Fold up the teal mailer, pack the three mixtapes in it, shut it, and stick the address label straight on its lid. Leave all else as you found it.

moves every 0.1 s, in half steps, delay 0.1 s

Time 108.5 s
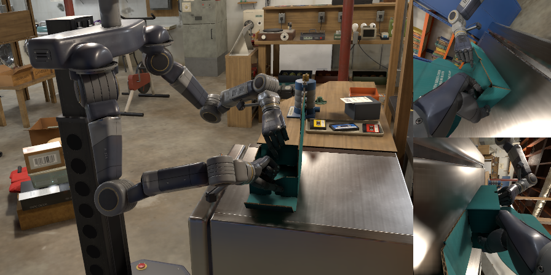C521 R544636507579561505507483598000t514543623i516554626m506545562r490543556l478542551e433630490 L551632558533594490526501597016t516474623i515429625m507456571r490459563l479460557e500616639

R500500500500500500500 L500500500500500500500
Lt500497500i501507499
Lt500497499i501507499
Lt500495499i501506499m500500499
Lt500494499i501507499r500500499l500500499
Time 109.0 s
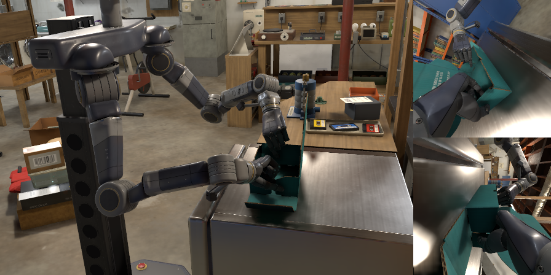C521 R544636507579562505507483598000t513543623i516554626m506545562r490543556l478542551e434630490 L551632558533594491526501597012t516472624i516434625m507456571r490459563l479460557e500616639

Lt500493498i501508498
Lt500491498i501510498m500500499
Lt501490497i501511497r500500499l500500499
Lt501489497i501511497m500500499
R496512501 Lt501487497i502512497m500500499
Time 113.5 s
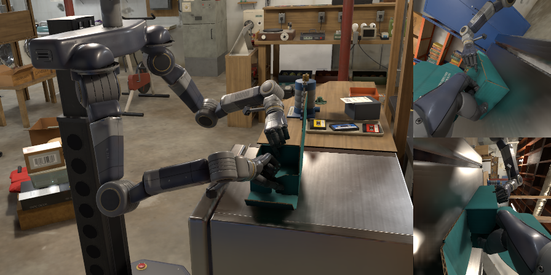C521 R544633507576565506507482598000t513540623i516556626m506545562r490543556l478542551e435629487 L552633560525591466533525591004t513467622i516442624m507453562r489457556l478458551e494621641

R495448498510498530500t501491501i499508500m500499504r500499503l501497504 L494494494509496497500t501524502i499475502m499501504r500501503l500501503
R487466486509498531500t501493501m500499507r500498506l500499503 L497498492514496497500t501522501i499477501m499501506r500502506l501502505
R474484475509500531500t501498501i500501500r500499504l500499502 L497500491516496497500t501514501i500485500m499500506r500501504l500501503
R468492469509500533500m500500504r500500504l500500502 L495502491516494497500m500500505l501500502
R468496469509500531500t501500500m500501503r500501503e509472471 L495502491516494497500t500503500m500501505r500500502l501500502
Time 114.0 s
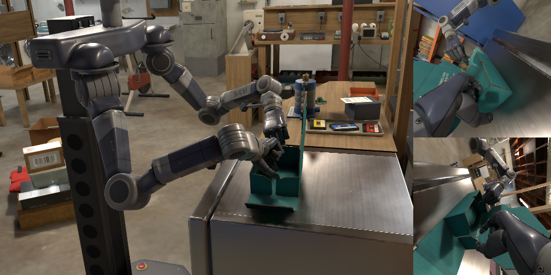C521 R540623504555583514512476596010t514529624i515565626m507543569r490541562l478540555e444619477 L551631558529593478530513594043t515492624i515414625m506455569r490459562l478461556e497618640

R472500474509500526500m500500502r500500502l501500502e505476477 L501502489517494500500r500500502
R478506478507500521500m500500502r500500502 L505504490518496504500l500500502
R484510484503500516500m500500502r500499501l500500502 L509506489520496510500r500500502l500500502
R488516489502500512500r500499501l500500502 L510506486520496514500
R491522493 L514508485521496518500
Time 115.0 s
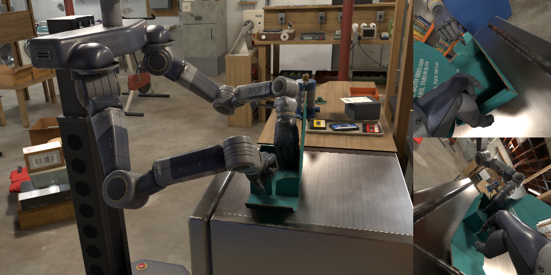C521 R532630496531593521519473594010t515529624i515565625m507544574r490540566l478539559e444615473 L555638553513599511524486596046t515495624i515412625m506456574r490459566l478461560e512606628

R505506520 L498532505
R511504532 Li500497501
R513502538 Li501497501
R510496530 Li501496501
R506470492502498495500
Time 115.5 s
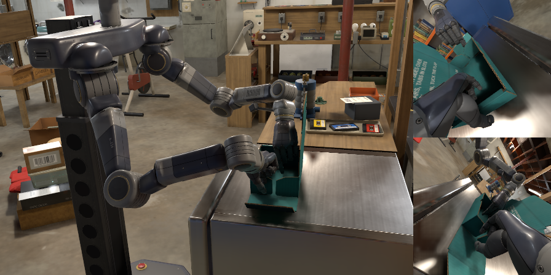C521 R533631503531593520519473594010t515529624i515565625m507544574r490540566l478539559e446617475 L554639552513599507525490596045t515496624i514414625m506456574r490459566l478461560e510607629

R500444451506496487500 Li502495501
R494448426509496484500e494478470 L501528504i502495501
R490468421511494483500 Lt500499501i502494501
R486488422513494483500
R484504423511494483500 Li502493501
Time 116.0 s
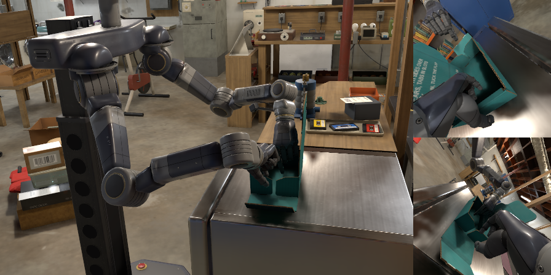C521 R533620491540587527512465593010t515529624i515565625m507544574r490540566l478539559e445613470 L555639552513599506525491596046t515496624i515414625m506456574r490459566l478461560e510608629

R482520430510494486500 Li502492500
R484532442509494489500 Lt500501500i501496500
R491540469506496494500 Lt501495500i501505500m500500499r500500499l501500499
R497538492503498497500 Li500506500m500500497r500500498l501500498
R499524504 Lt500494500i500506500r500500497
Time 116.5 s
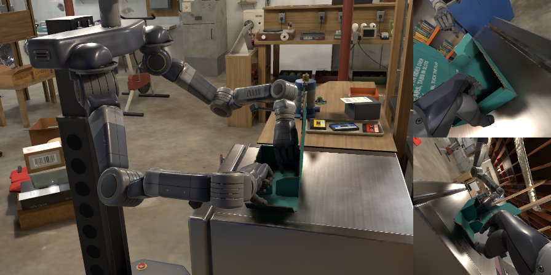C521 R529626475549578538503455589010t515529624i515565625m507544574r490540566l478539559e444612469 L555639552513599506525491597045t515495625i515414626m506456574r490459566l478461560e510608629

R501508504500500500500 Lt500495500i501506500m500500497r500500497l500500497
Li501506500m500500497r500500497
Lm500500497r500500497l500500498
Lt500498500i501505500m500500497l501499498
Lt501500500i501503500r500499498
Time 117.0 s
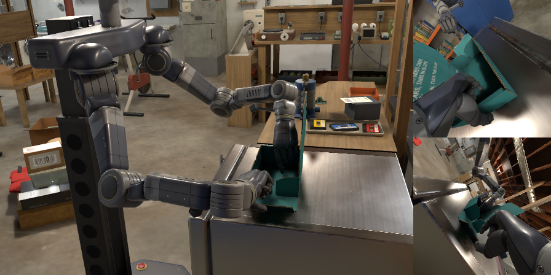C521 R529629475550578538502455589010t515529624i515565625m507544574r490540566l478539559e444613470 L554639552513599506525491596041t515491624i514415625m506456569r490459561l478461556e510608629

R499498503 Lt500501500i501502501r500499499l500499499
Lt500502500i501501501m500500501r500500501
Lm500500502l500501501
Lt500501500i501500501m500500503r500500502l501501502
Lr500500502l501501502
Lm500500502r500500502l500500502
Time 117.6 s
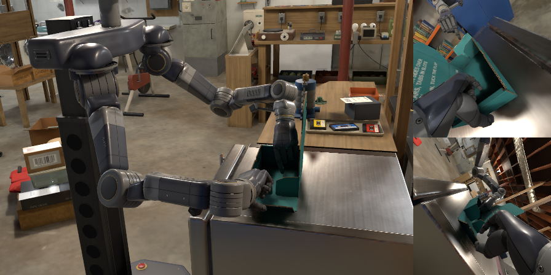C521 R528629475550578538502455589010t515529624i515565625m507544574r490540566l478539559e443613470 L554639552513599506525491596045t515495624i514415625m506456570r490459562l479460556e511608629

R504506507t500504500i500496500 Lm500500502
R508516518 Lt500501500r500500502l500500501
R511524526t500504500i500496500e496510508 Li501499501l501500501
R514526527499500498500t500504500i500496500e497510510 Lm500500501
R509520520t500504500i500496500
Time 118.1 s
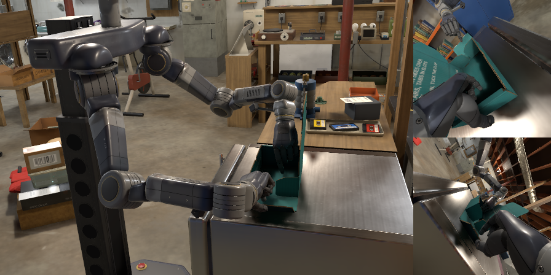C521 R530632479550578538502455589005t515533624i515561625m507544574r490540566l478539559e443614471 L554639552513599506525491596046t515496624i514415625m506456572r490459564l479460558e510608629

R505510509t500504500i501496500
Rt500504500i501495500
R500500500t500504500i501496500
Rt500504500i500496500
Rt500501500i500499500
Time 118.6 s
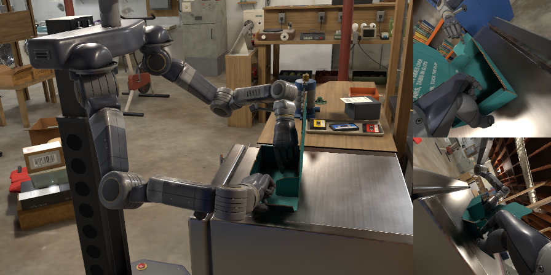C521 R531634481550577538502455589000t515537625i516556626m507544574r490540566l478539559e443616472 L554639552513599506525491596046t515497624i514415625m506456573r490459564l479460558e510608629

R503488508495504504500t501512495i502488495m500500499r500500499l500500499
R506464517484508510500t502523490i504478489m500500497r500500497l501500497
R508454523479510513500t504530485i506472484
R508462523479510513500m500500497r500500497
R507470521481510511500t503528486i505473485m500500497r500500497l501500498
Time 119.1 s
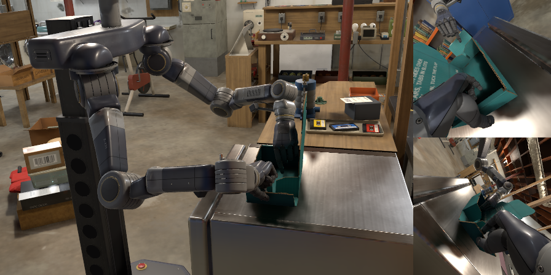C521 R532628484546585526510466593000t516540624i517553625m507544571r490540563l479539557e443615472 L554639552513599506525491596046t515497624i514415625m506456573r490459564l479460558e510608629

R507474521481510511500m500500497l500500498
R510470528479510513500m500500497r500500497l500500498
R514462542479510518500m500500497r500500497l500500498
R518458551481508519500e540460482
R520462557484506516500m500500497r500501498l500501498e544458487
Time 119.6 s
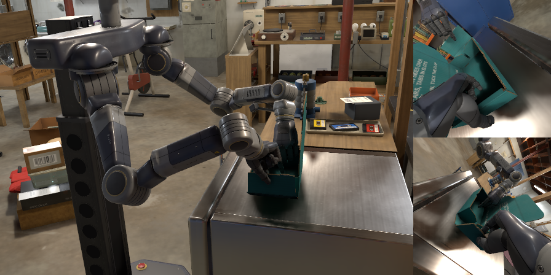C521 R534619492535594505522487597000t515541623i517553625m507544567r490540559l479539554e447611469 L554639552513599506525491596046t515497624i514415625m506456573r490459564l479460558e510608629

R521472561486506513500
R520480563484506508500
R520490565485504505500t505526488m500501498r500501499l500501499
R521498567485504505500
R516502552488504502500
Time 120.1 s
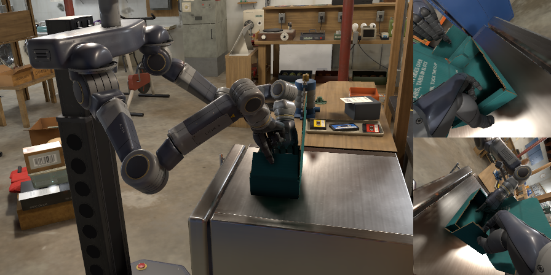C521 R539614508525596489528504596000t514542623i517553625m507545563r490541557l478541552e459602469 L554639552513599506525491596046t515497624i514415625m506456573r490459564l479460558e510608629

R508504525494502500500t505525488r499501499l500501499
hold
hold
R495504472510496499500t505519492i504479490r500501499
R487504443518494496500t501507498i501492497r501500500
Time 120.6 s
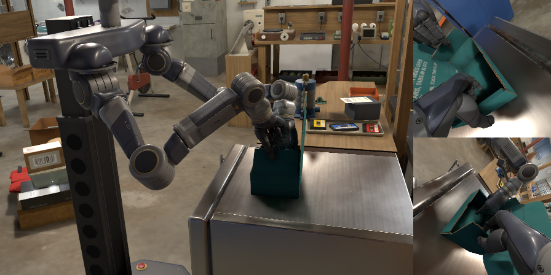C521 R540614513525595484529508595000t514543623i517554625m507545563r490542556l478542551e463600471 L554639552513599506525491596046t515497624i514415625m506456573r490459564l479460558e510608629

R483488426521494493500t500499500i500501500e457514479
R480472424522494490500t500498500i500502500r500499501e461504478
R478470429520496485500t500497500i500503500
R477480438519498481500t500496500i500503500
R479492444518500479500t500487501i499512500m500498503r500500503l500499501
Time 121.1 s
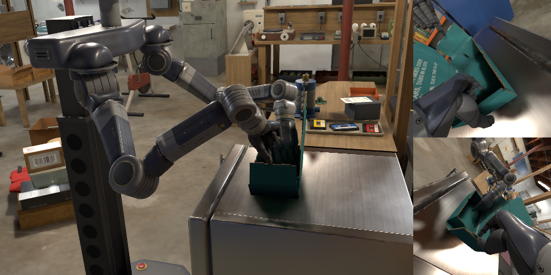C521 R535608495536593503524488596000t514539623i516557625m507545563r490541557l478542551e452604466 L554639552513599506525491596046t515497624i514415625m506456573r490459564l479460558e510607629

R479502446519500476500t501479501i499520500m500499504r500499504l501498505
R481516451522498478500t501480501i499519500m500499508r500499507l500498504
R485528457523494480500t501486500l501498506
R491536463524490483500m499500506r500500504
R496540470525486485500m499500504l501500504
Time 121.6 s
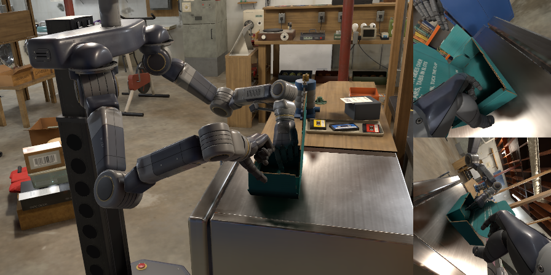C521 R530611482554581523516464592029t515517624i515578625m507544571r490540564l479539556e441613469 L554639552513599506525491596046t515497624i514415625m506456573r490459564l479460558e510608629

R499544479523482488500r500500502l500500502
R502548489524480490500
R507552496525478492500l500500501
R508550499523480492500
R505530502513488495500
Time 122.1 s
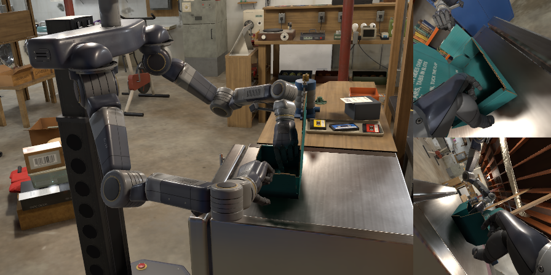C521 R531624479555566551495442581031t515515624i515578625m506544574r490540566l479539559e445614472 L554639552513599506525491596046t515497624i514415625m506456573r490459564l479460558e510608629

R503510501504496499500
hold
hold
R507502527503496501500e501502502
R514502554505492502500
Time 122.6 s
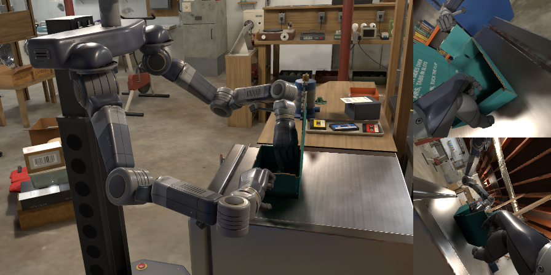C521 R531626480554563556491438578031t515515624i515578625m506544574r490540566l479539560e448613472 L554639552513599506525491596046t515497624i514415625m506456573r490459564l479460558e510608629

R518500566506490504500
R518498564506492506500
R516496560504496507500
R514496559505496509500
R513496557503498509500
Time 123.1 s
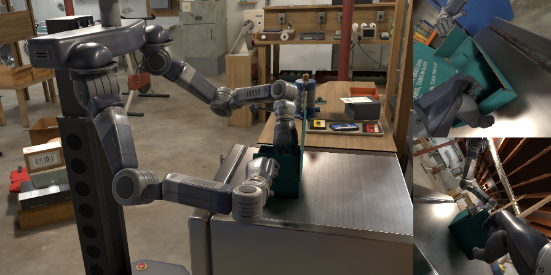C521 R535625497547562563489434574031t515515624i515578625m506544574r490540566l479539560e450616476 L554639552513599506525491596046t515497624i514415625m506456573r490459564l479460558e510608629

R512496553501500510500i500501500
R511500551499502511500
R511504545495504510500e496508508
R509508531482506510500
R506508517471510508500
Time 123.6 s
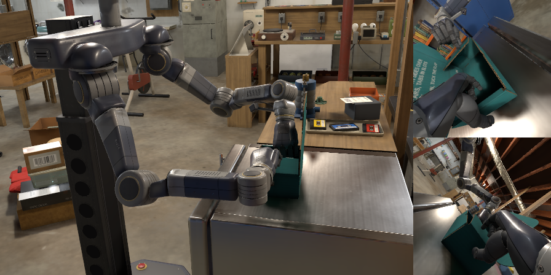C521 R538625510541568561497435576032t515515624i515579625m506544574r490540566l479539560e451619480 L554639552513599506525491596046t515497624i514415625m506456573r490459564l479460558e510608629

R506508511467512507500
R506510511465514510500
R506510511465514510500
R506512511467512509500i500499500
R507514508467512509500
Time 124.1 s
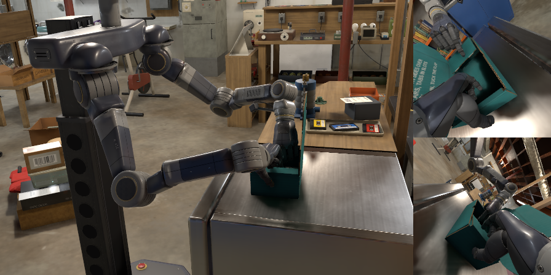C521 R539628512540586531511462592032t515515624i515580625m506544574r490540566l479539560e449619479 L554639552513599506525491596046t515497624i514415625m506456573r490459564l479460558e510608629

R507514508465512510500i500498500
R505512509467512507500e510486486
R504510507473510507500
R503506503485506505500
R503504501494502502500i500499501
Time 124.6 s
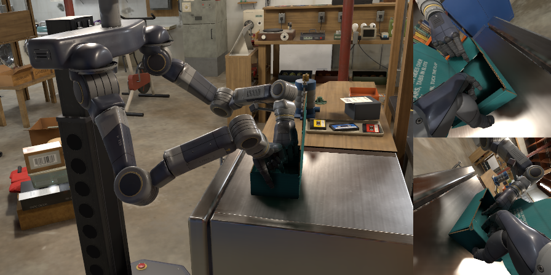C521 R540631513534594501523490597032t515515624i515579625m506544574r490540566l479539560e451615476 L554639552513599506525491596046t515497624i514415625m506456573r490459564l479460558e510608629

hold
hold
R501498496508496497500t500504500i500498500
R499496490515494495500t500505500i500499499
R498496488520494495500t500506500i501492499
